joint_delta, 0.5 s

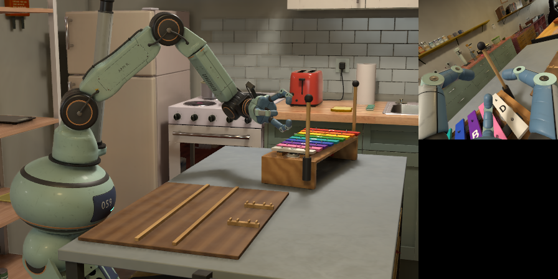R joints -31 35 101 -111 82 -66, 611 114 218, 79 -61 2, -29 -42 -86, 54, tips 0 -35 135, 31 17 137, -31 18 137. Torso joints 265. Base. Camera 989 -1700 483, -32 93 -19, 95 32 -1

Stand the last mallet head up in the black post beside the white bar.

R484486509514510492504t500498503i502501503m498501503 B500500500
